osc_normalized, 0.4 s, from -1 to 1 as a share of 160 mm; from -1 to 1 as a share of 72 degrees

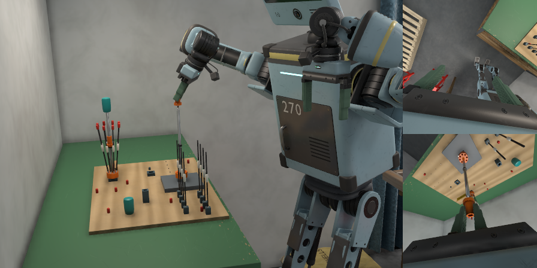R 393 -297 335, 36 -36 -86, 69 72 -1, 17. L 322 333 378, 0 0 -100, 0 -100 0, 110. Base. Camera 1141 1167 625, -48 -84 -25, -86 50 -4

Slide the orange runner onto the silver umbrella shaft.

[0.004, 0.003, -0.054, -0.003, -0.006, -0.007, 0.86, 0.000, 0.000, 0.000, 0.000, 0.000, 0.000, -1.00, 0.000, 0.000, 0.000]
